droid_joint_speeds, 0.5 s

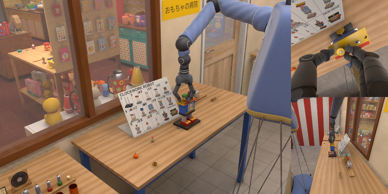R joints 101 41 -123 124 -64 -7 -49, 592 -205 200, 0 0 -100, -79 -62 0, 30, tips 0 -27 177, 15 25 178, -15 25 178. Torso joints 892. Base. Camera 20 1373 1000, 43 -80 -42, -89 -46 -5

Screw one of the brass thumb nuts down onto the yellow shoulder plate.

[0.08, -0.05, -0.12, 0.02, 0.09, 0.01, -1.77, 0.80, 0.000, 0.000, 0.000, 0.000, 0.000, 0.000, 0.000, 0.000, 0.000, -0.002, 0.000, 0.000, 0.000]
